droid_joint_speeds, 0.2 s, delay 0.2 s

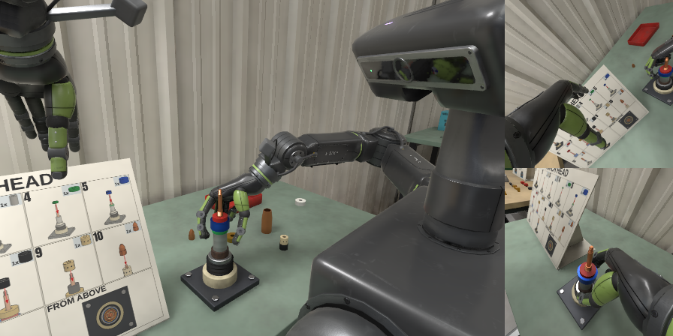R joints 102 45 -90 121 -92 48 -116, 398 0 113, -24 44 -86, 88 48 0, 52, tips 15 13 124, 24 80 126, 7 80 125, -10 40 66, -21 39 60. L joints -22 124 64 101 116 -80 24, 411 245 318, 2 0 -100, -94 34 -1, 96, tips 15 12 123, 21 -106 124, 4 -106 125, -13 -107 122, -28 -104 102. Torso joints 226. Base. Camera -25 335 429, 68 -67 -30, -70 -72 3

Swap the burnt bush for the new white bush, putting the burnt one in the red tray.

[0.00, 0.00, 0.00, 0.00, 0.00, 0.00, 0.00, 0.61, 0.001, 0.017, 0.000, 0.001, -0.023, 0.000, 0.000, -0.018, 0.000, 0.000, 0.000, 0.000, 0.000, 0.000, 0.000, 0.00, 0.00, 0.00, 0.00, 0.00, 0.00, 0.00, 0.00, 0.000, 0.000, 0.000, 0.000, 0.000, 0.000, 0.000, 0.000, 0.000, 0.000, 0.000, 0.000, 0.000, 0.000, 0.000, 0.000, 0.000, 0.000, 0.00]
